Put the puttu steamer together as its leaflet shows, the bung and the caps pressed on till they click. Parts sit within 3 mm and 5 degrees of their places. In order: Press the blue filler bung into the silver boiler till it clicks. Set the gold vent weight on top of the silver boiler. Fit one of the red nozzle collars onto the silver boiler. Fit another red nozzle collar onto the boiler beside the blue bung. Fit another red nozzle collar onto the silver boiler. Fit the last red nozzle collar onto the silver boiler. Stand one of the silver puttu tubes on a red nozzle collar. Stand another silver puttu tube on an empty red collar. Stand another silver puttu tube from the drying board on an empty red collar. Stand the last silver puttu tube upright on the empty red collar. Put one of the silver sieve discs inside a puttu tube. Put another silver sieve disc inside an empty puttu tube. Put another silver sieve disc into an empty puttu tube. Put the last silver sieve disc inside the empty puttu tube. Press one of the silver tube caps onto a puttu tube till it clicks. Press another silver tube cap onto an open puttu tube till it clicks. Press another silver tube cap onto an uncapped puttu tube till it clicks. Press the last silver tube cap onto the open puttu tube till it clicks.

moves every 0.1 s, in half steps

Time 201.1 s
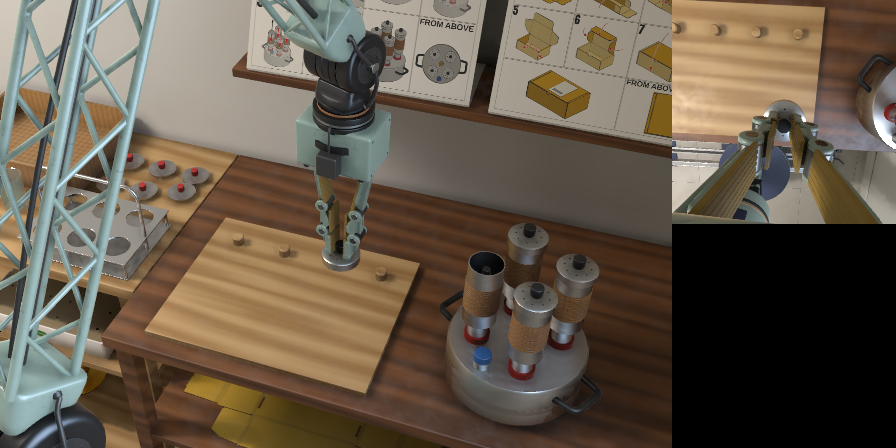C540 R503727507499600501591502458018e452555447

R595450467
R594450466
R594450466
R594450466
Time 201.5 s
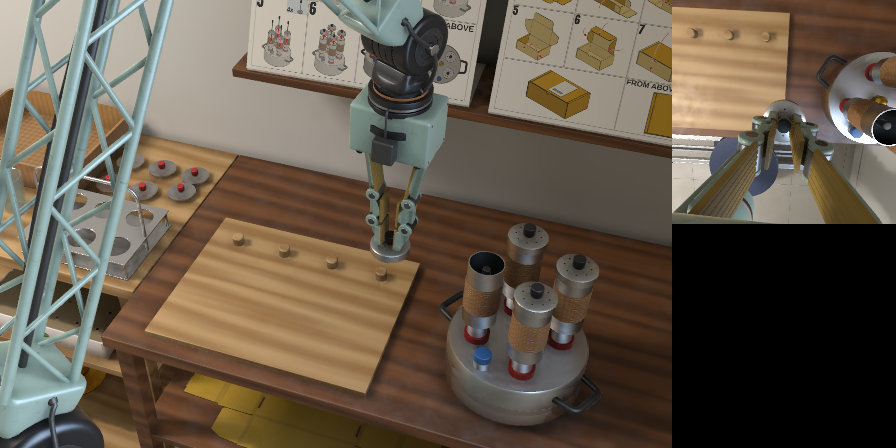C540 R522716500499600501591502458018e457554440

R595454467
R598456467
R601462466
R599470465
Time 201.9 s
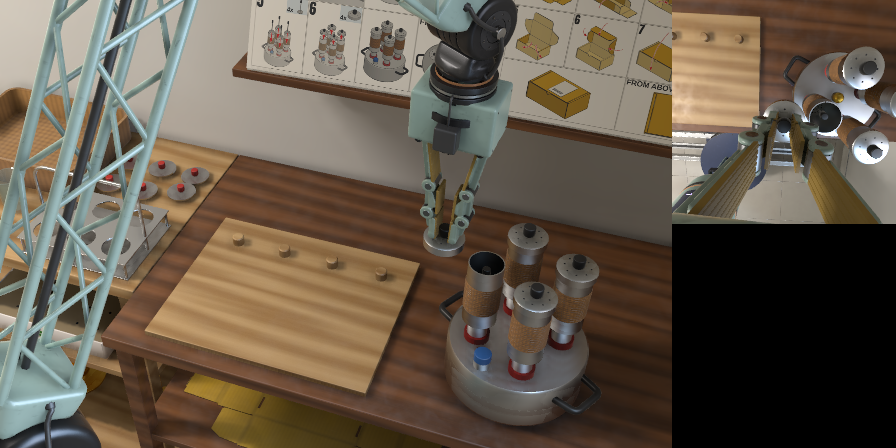C540 R542707493499600501591502458018e464555435

R590490469
R575508474
R548524484
R525528493
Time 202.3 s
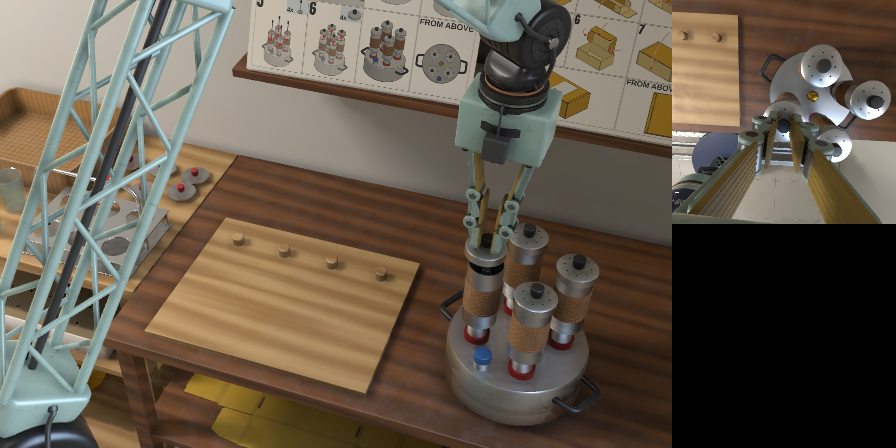C540 R555709488499600500591501458018e473559435

R507520500
hold
hold
R500500500
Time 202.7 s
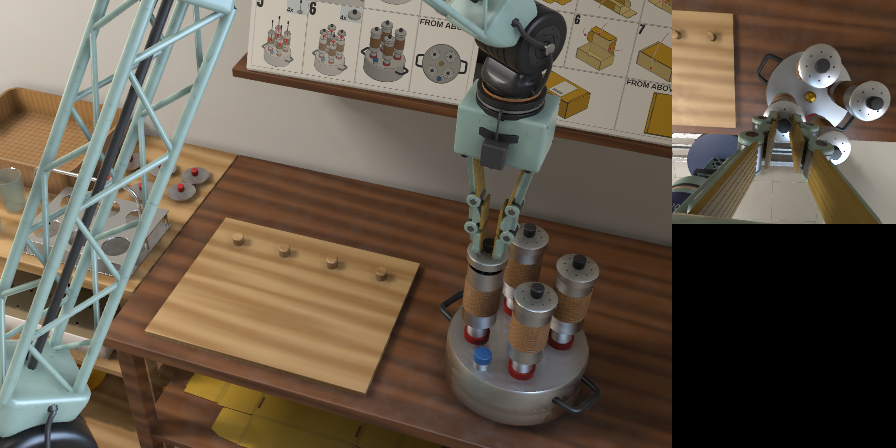C540 R556710488500600500591500458018e474559436

hold
hold
hold
R500510500499500502500
R500520500
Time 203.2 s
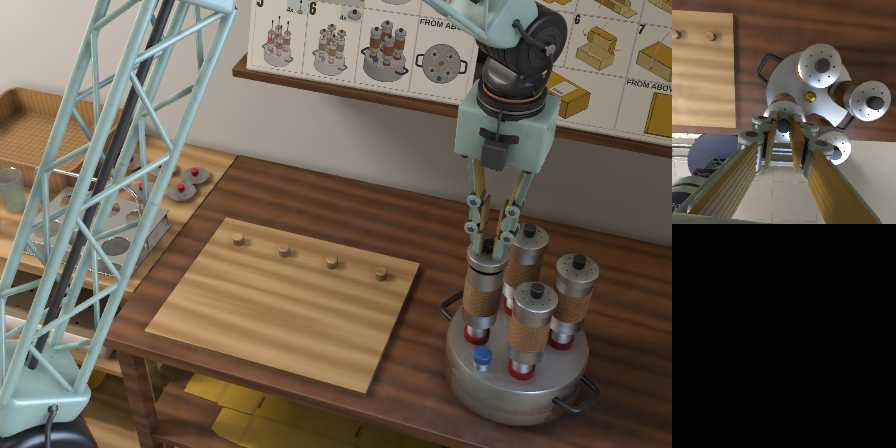C540 R556711488500600500591500458018e474559436

R500528500
R501528498
R500528500
R500526500
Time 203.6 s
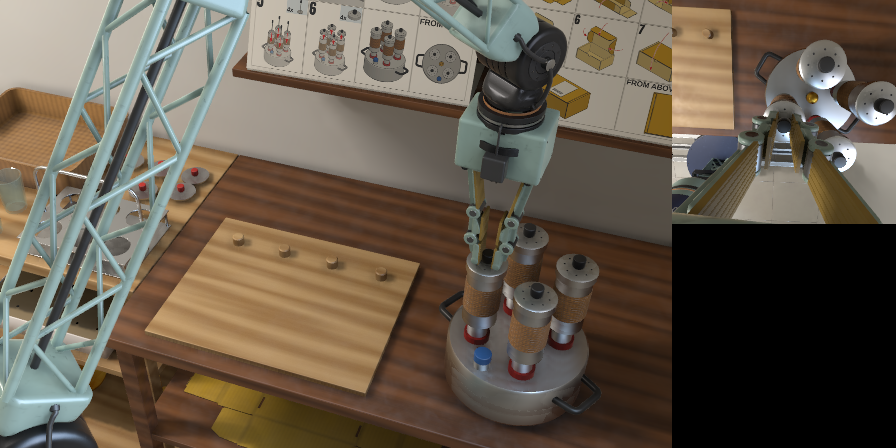C540 R556716488500600499591500458018e477561437

R498534499
R498540499
R498540499
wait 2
R498522499
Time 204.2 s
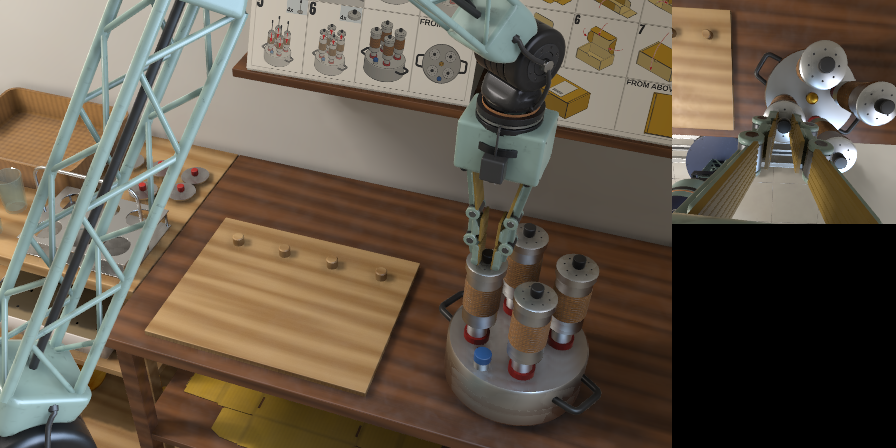C540 R556716488500600500591500458018e477561438

R498504499
R498490499
R498478499
R500476500
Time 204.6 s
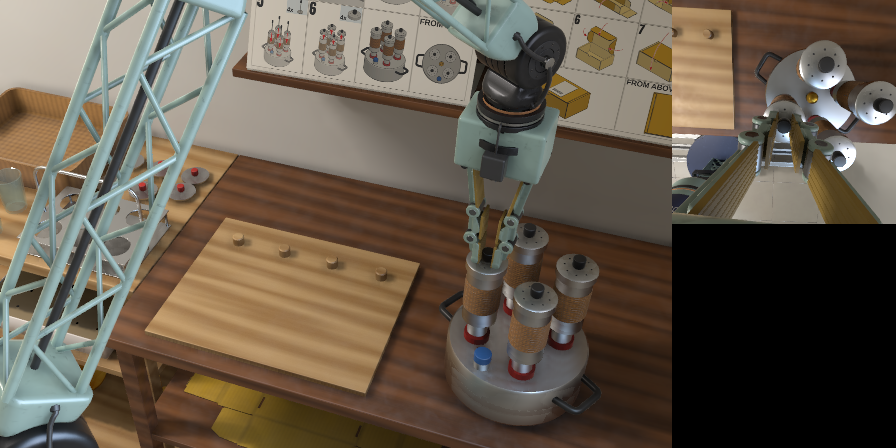C540 R556714488500600500591500458018e476561437

hold
hold
hold
hold
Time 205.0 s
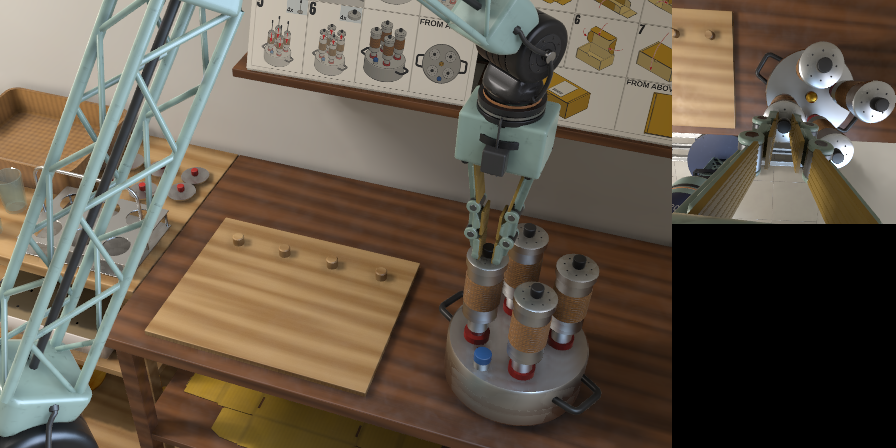C540 R556713488500600500591500458018e475560436

R500510500
R500520500
R500518500
R498506499500500500513
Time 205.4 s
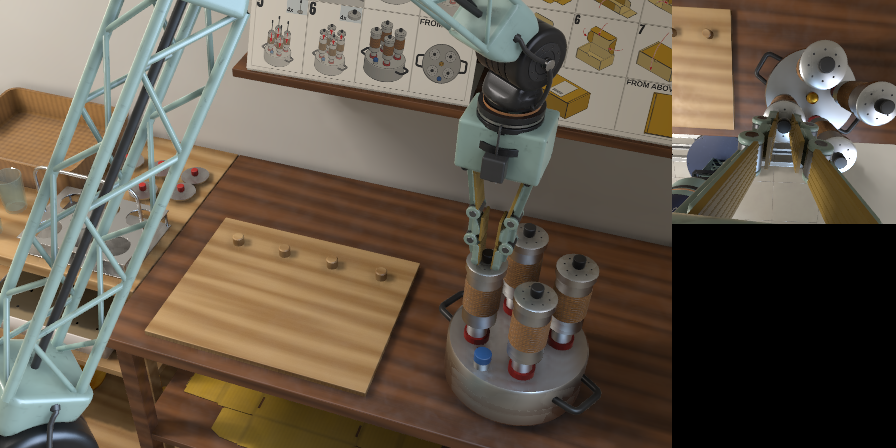C540 R556716488499600499591500458018e477561437

hold
hold
hold
R500498500
R500486500
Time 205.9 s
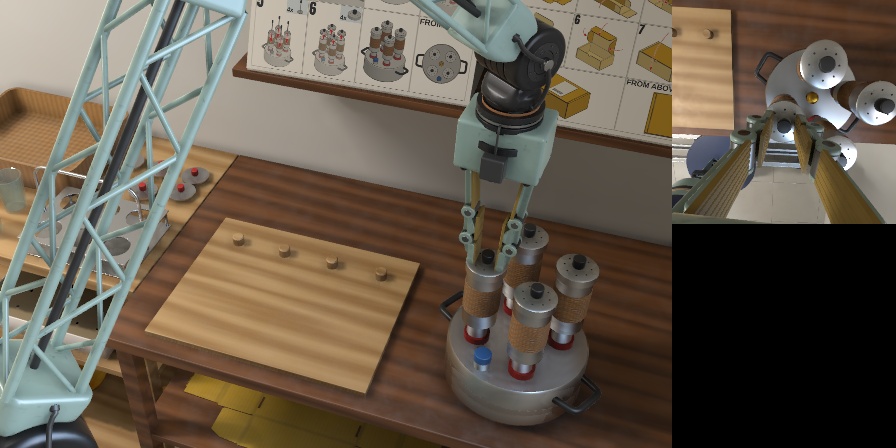C540 R556716488500600500591500458031e476561437

R501466498
R499438495
R498416492
R494404483
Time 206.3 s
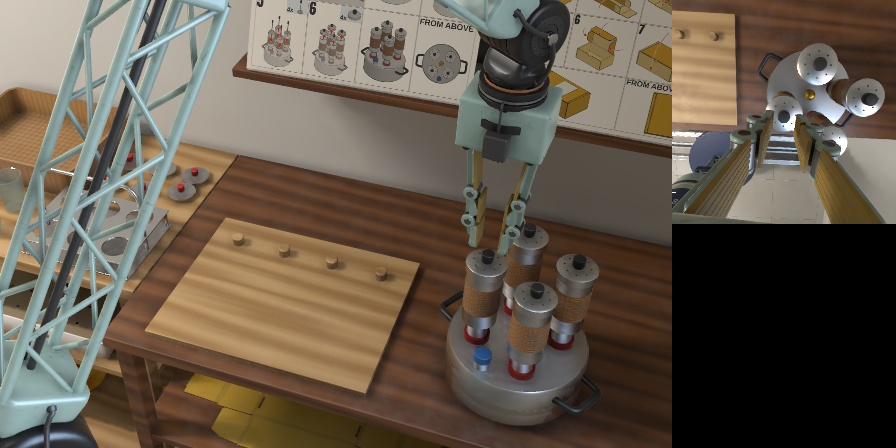C540 R555707488500600500591500458031e471557433

R490404473
R492424474
R494452483
R497480494
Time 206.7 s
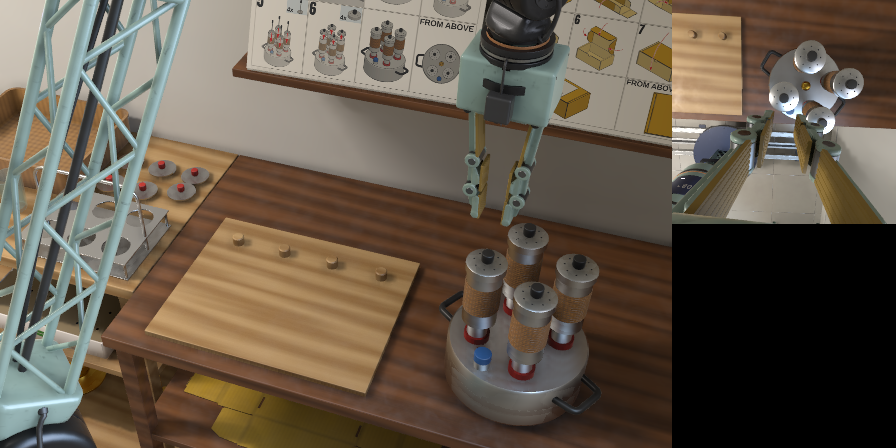C540 R554688483500600500591500458031e463552427

hold
hold
hold
hold
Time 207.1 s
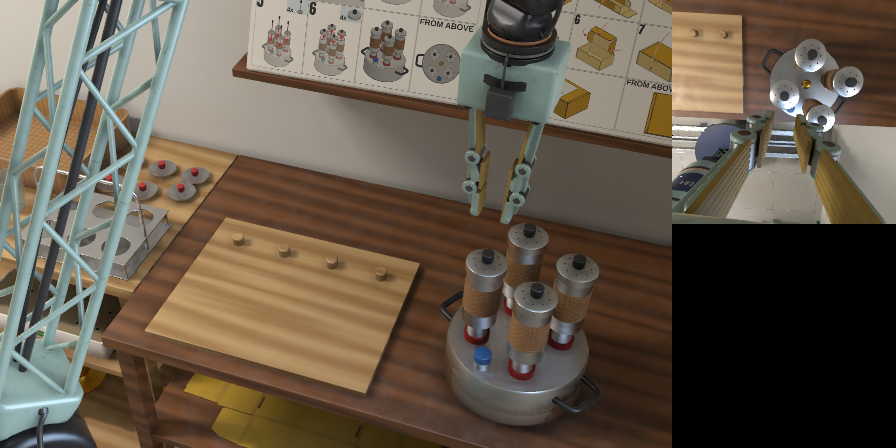C540 R554687482500600500591500458031e463552427

hold
hold
hold
hold
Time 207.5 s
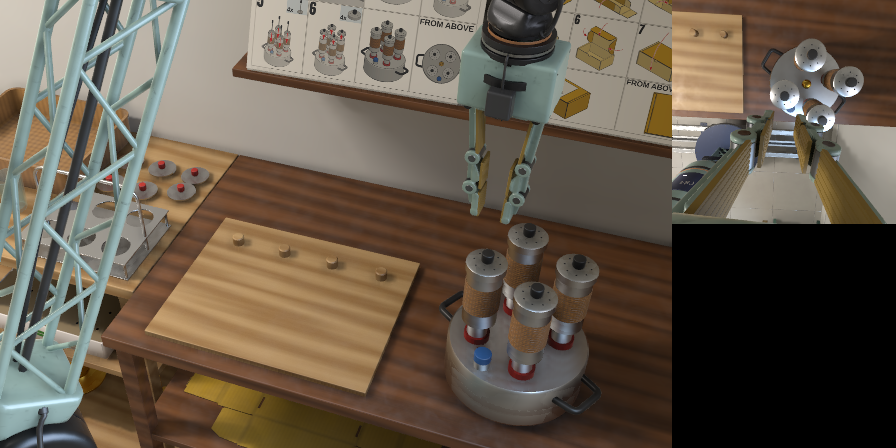C540 R554687482500600500591500458031e463552427

hold
hold
hold
hold
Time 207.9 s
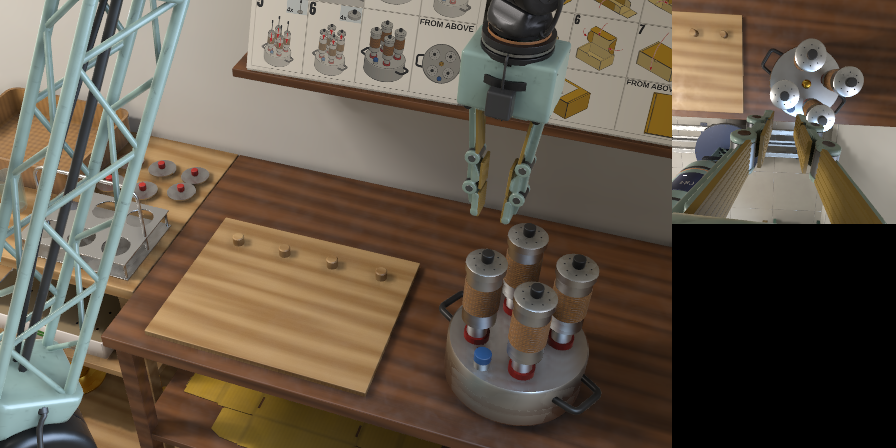C540 R554687482500600500591500458031e463552427

done
